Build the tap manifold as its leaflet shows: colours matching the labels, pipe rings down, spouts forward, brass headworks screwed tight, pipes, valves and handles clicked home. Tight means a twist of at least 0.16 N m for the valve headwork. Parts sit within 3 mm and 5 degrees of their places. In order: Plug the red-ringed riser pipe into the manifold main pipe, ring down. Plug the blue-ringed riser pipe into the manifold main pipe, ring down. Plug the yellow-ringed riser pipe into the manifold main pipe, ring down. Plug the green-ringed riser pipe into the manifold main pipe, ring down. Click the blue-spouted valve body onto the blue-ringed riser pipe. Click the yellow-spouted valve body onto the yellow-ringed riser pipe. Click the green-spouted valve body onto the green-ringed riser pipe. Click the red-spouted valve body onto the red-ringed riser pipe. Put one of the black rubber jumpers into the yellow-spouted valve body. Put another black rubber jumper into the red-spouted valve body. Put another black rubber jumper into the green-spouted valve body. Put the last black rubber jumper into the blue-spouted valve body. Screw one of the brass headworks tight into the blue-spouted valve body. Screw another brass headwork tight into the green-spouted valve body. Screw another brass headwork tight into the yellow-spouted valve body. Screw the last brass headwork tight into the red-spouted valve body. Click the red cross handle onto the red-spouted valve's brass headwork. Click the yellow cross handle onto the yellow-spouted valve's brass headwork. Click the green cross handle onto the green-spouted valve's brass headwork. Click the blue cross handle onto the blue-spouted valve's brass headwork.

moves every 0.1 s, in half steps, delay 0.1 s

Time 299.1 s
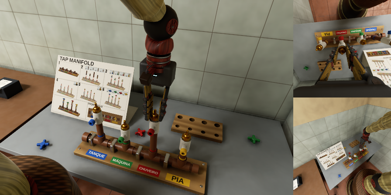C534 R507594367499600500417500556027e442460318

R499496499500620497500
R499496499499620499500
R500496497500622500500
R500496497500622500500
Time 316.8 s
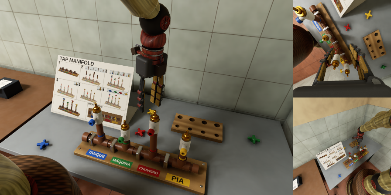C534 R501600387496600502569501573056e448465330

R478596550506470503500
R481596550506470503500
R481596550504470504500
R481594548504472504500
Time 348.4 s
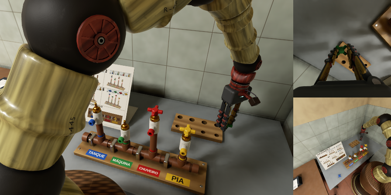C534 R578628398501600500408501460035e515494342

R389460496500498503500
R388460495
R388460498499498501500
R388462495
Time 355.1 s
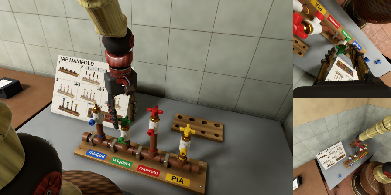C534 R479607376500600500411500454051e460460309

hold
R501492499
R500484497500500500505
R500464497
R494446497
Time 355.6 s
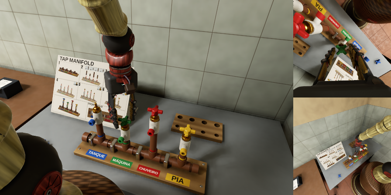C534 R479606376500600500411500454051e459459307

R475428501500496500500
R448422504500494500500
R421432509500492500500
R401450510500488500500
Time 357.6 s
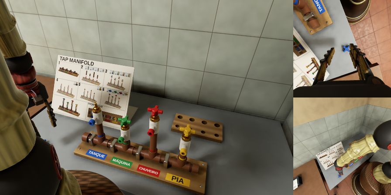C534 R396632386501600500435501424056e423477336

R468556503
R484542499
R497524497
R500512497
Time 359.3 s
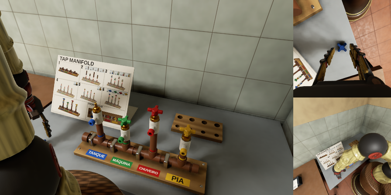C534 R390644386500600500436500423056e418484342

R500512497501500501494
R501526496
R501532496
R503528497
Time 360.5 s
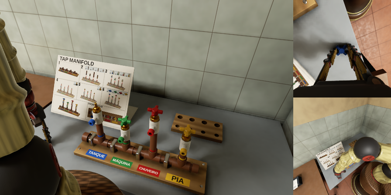C534 R389652386500600500436500423036e415489345

hold
hold
hold
hold
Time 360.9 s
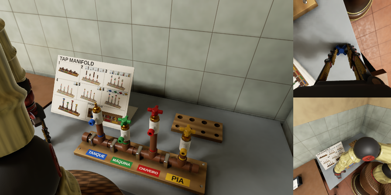C534 R389652386500600500436500423035e415489345

hold
hold
R503492497
R504486498
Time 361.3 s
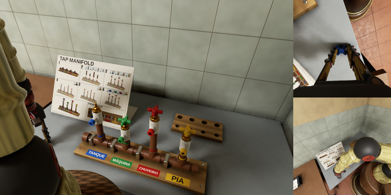C534 R389652386500600500436500423035e415489345

R510470498
R520454499500502500500
R537436498500506500500
R552424499500510500500
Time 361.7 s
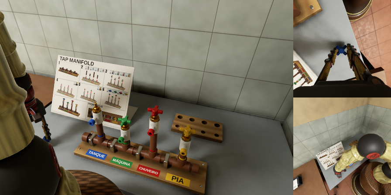C534 R393643386500600501435500424035e420483341

R564416499500514500500
R571412500499516499500
R574412500499518499500
R575412501499518499500
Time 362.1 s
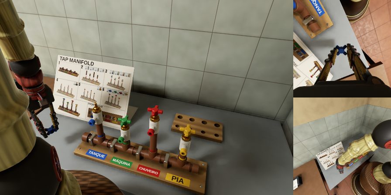C534 R407626386499600501427500432035e433471331

R575412501500516497500
R575412501500516497500
R575412501498516496500
R575412501497518497500
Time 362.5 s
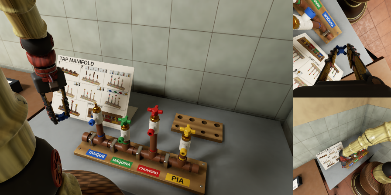C534 R422609386499600501419500441035e443462318

R577414502499518499500
R578416501499516499500
R581420501500516497500
R581430501500514497500
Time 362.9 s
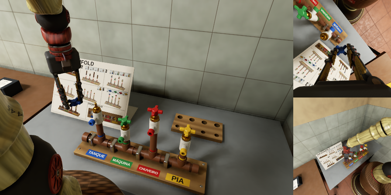C534 R438592387499600501413499451035e450457306

R578448501500510497500
R572470501499506499500
R550498502
R524518500
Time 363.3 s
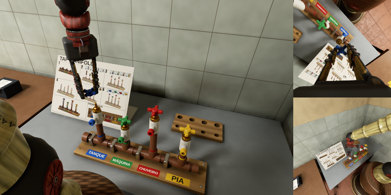C534 R451585387499600501410499455035e453455302

R507520498
R501510499
hold
R503498497
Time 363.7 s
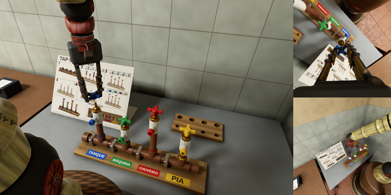C534 R452589387500600500411500455035e453456304

hold
hold
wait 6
R503500494
R504502490
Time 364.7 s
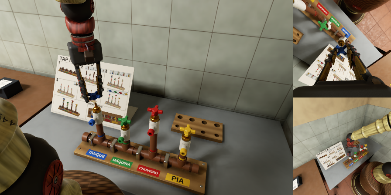C534 R452589387500600500411500455035e453456304

R507502487500498500500
R507500487
R507502487
R505504491
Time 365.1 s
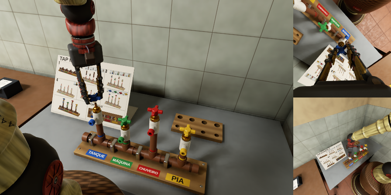C534 R453590385500600500411500454035e453456302

R504506493
R503508497
R503508497
R501508499
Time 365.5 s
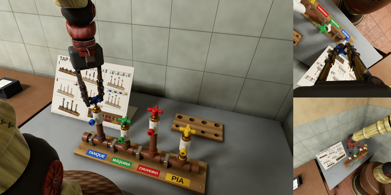C534 R453592384500600500411500455035e453456303

R503508497
R501510496
R501510499
R501510499
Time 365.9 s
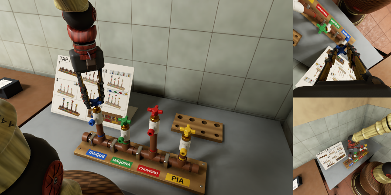C534 R453594384500600500411500455035e453457305

R501508499
R503512497
R503516497
R501518496
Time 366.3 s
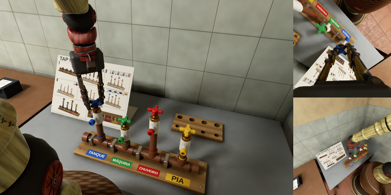C534 R453595384500600501411500455035e453457306

hold
hold
R501504496
R501496496
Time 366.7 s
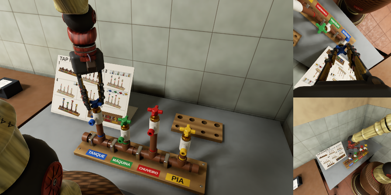C534 R453595384500600500411500455035e453457306

R503492497
hold
hold
hold
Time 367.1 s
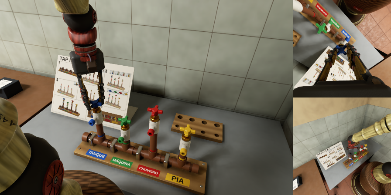C534 R453595384500600500411500455035e453457305

R501494499500500500516
R501496499
hold
hold
hold
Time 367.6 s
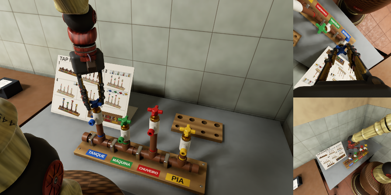C534 R453595385500600500411500454041e453457305

hold
hold
hold
hold
R501494496
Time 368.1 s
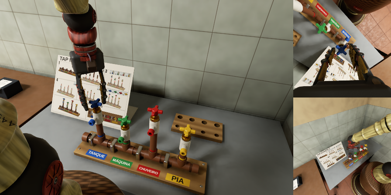C534 R453595385500600500411500455051e453457305

R501486496
R503472497
R501456499
R501438499
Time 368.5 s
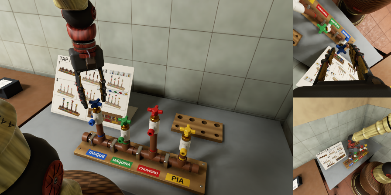C534 R453590384500600500411500455051e453456302

R501426499
R501422499
R501424499
R501436499
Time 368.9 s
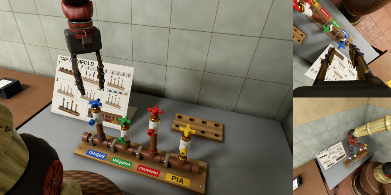C534 R453575384500600501411500455051e453453293

R503452500
R503470500
R501482499
hold
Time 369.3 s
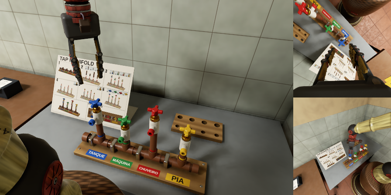C534 R453568384500600500411500455051e453453290

R503496497
hold
hold
hold
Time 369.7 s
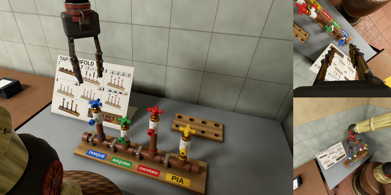C534 R453568384500600500411500455051e453453290

hold
hold
hold
hold
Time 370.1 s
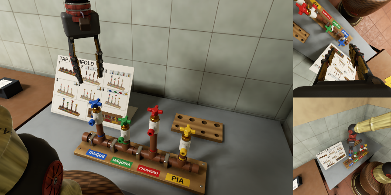C534 R453568384500600500411500455051e453453290

done
